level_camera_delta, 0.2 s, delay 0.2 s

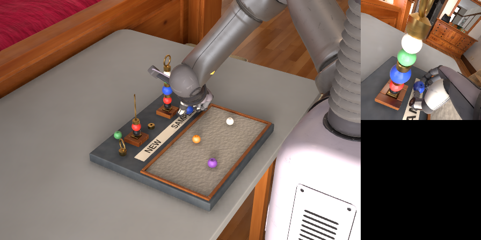R 25 687 1041, -28 93 26, 68 0 73, 11, tips 14 22 90, 15 54 92, 6 37 60, -9 34 53. Base. Camera 713, 0 57 82, 100 -1 0

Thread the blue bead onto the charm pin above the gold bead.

R491462479500500500489t500503499i501495498m500500496r500500497
